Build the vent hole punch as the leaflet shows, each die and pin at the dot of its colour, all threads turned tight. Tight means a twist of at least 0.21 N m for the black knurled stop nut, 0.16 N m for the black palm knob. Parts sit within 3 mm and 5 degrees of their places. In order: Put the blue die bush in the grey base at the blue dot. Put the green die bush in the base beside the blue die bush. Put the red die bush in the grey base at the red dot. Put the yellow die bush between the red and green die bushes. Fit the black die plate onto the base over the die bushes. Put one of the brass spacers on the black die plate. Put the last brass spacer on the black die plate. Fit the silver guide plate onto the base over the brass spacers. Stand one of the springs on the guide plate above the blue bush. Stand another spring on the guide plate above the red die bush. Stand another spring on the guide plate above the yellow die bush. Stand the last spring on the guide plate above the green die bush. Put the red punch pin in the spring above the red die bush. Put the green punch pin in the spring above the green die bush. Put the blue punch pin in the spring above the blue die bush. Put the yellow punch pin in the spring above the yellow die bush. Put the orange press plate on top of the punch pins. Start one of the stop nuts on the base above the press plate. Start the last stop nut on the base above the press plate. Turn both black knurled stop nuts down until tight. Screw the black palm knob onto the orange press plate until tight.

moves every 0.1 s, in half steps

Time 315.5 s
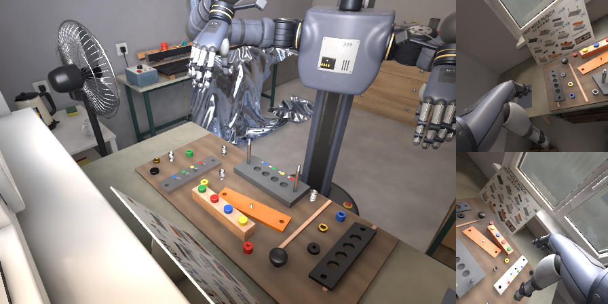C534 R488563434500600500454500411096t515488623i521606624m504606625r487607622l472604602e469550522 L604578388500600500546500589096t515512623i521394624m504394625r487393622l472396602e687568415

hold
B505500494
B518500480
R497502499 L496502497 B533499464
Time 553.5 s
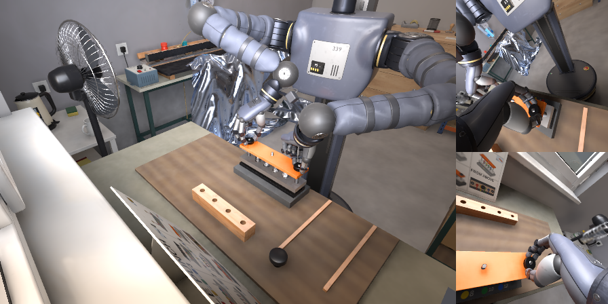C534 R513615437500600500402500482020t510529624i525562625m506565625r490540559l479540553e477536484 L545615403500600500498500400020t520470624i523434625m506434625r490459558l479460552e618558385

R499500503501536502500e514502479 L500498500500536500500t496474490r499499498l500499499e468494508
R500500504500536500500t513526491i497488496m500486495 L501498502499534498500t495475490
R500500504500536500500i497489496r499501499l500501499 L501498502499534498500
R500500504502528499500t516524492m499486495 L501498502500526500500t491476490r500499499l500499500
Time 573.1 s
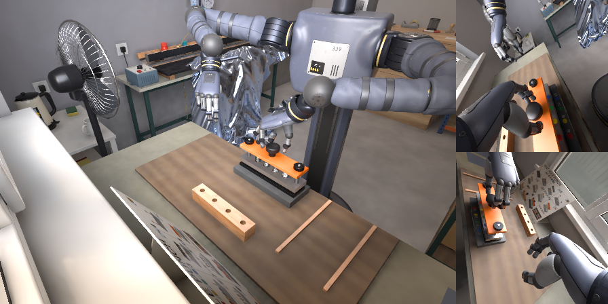C534 R485604458500600500491500400036t515521625i524572625m506572625r490540566l478540559e464547559 L530611421500600500586500449046t515483625i524422626m506422625r490460566l479461559e625554384

L499498503500430500500t500501500i500500499e510458502
L500498504500426500500e500506500
L498500501500424500500i500499500e490538498
L499500498500416500500
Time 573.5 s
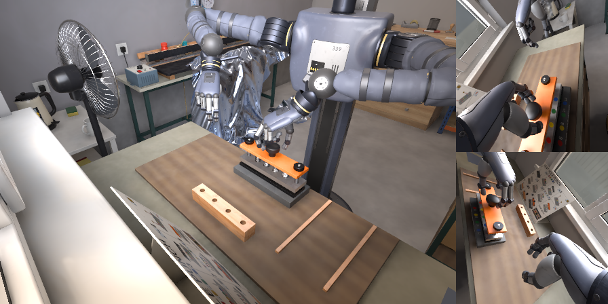C534 R485603458500600499491499400036t515521625i524572625m506572625r490540566l478540559e464546559 L530611422500600500600500499046t515484625i524423625m506423625r490460566l479461559e625553384

L497500499500408500500
L496500502500402500500m500499500
L496500500500398500500e414502520
L497500499499396498500
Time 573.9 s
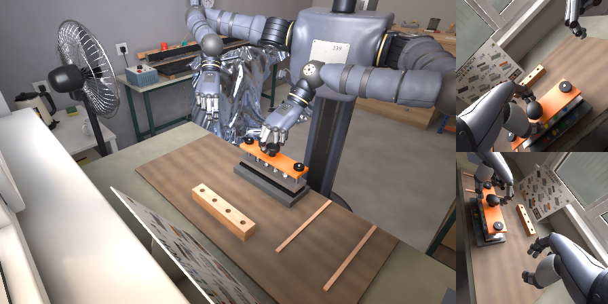C534 R485604458500600500491500400036t515521625i524572625m506572625r490540566l478540559e464546559 L529611422500600501577500564047t515484625i524422625m506422625r490460566l479461559e612556387

L497500499499394498500e400500534
L498500501499394498500e398462546
L498500501499394498500e406426553
L499500498498394496500e417414561
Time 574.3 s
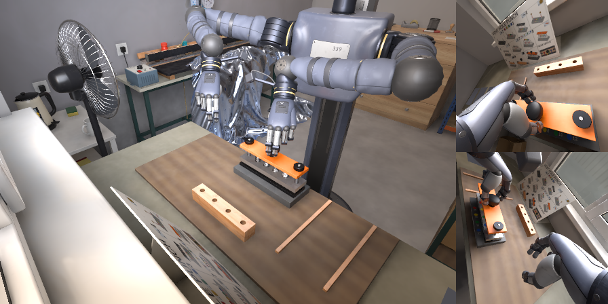C534 R485604458500600500491500400036t515521625i524572625m506572625r490540566l478540559e464546559 L529611421499600501511499599047t515484625i524422625m506422625r490460566l479461559e593549395

L501498497499394498500e428422565
L501498497499406498500t500494500i500505500m500505500e446452553
L499496498500430500500e468498526
L500500500502458499500i500505500
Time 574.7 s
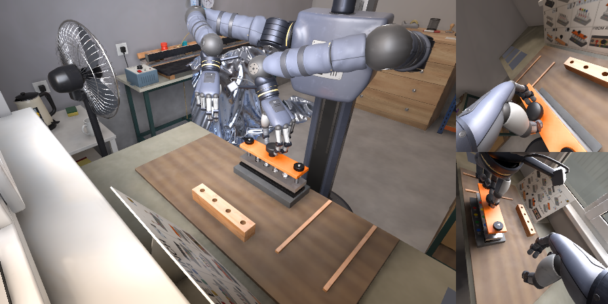C534 R485603458500600499491499400036t515521625i524572625m506572625r490540566l478540559e464546559 L528610421500600500447500585040t515480625i524426625m506425625r490460566l479461559e581539405

L502502499t500495500i500505500m500504500e496520497
L502500499500504500500t500500499m500504500
L500500500500520500500t501492498i499504499m500503499
L501500502500542500500t501481495i499508498m500506498r500500498l500500498
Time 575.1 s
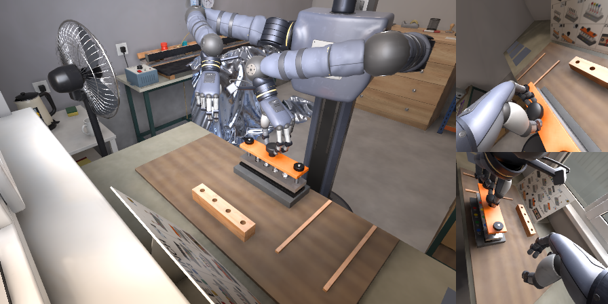C534 R485603458500600499491500400036t515521625i524572625m506572625r490540566l478540559e464546559 L529610421500600500446500584035t515479624i524429626m506428625r490460566l479461559e581541405

L501500502500574500500t502473493i499511497m500509497r500500497
L501500502500598500500t501476493i499512497l501500497e547470473
L503500501501606502500t501477494i499513497m500511497r500500497
L503500501501608502500t501479494i498512497m500510497r500500497l501500498
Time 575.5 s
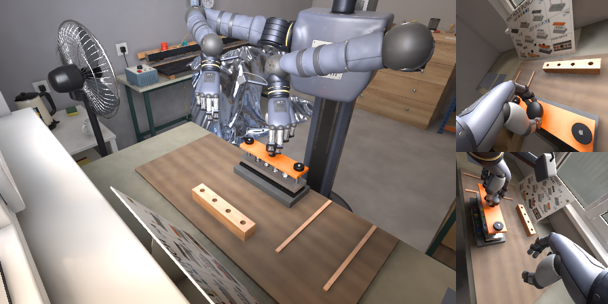C534 R485603458500600499491499400036t515521625i524572625m506572625r490540566l478540559e464546559 L529611421500600500507500600033t516476624i524429625m506428625r491460563l479461556e590536399

L503500501500608500500t501481495i498511497m500509497l500500498e583486459
L501500502500608500500t501482496i498510498r500500497l500500498
L503500501500606500500t500483496i499510498m500508498l500500498e594498465
L503500501501604502500r500499497l500500498
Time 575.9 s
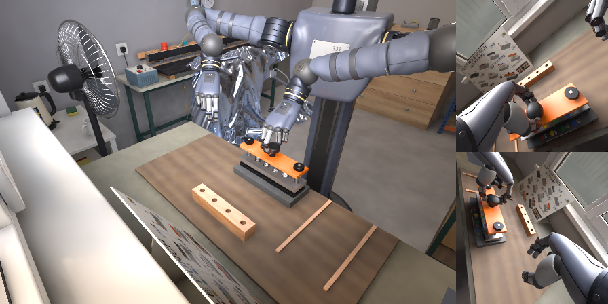C534 R485604458500600499491500400036t515521625i524572625m506572625r490540566l478540559e464546559 L529611421501600500576500565033t515476624i524428625m506428625r491461559l479460554e609535391

L504500503501598502500t500484496i499510498m500507498l500499498e578502480
L504502503502592499500t501485497i499509498
L503502501502580499500t501486497r499499499l500499499
L503500501503568501500t500487497l500499499
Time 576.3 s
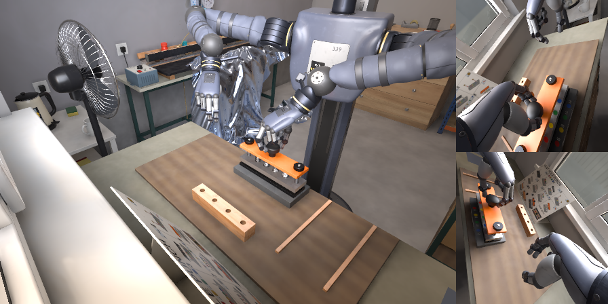C534 R485603458500600499491500400036t515521625i524572625m506572625r490540566l478540559e464546559 L529611421501600500600499504033t517476624i524428626m505428625r491459557l479459552e621534388

L504500503502560499500t497487497r499499499
L502500504500560500500r500499499l500499499
L502500504502564499500e510574481
L504500503502568499500t494487497r500498499e505610479
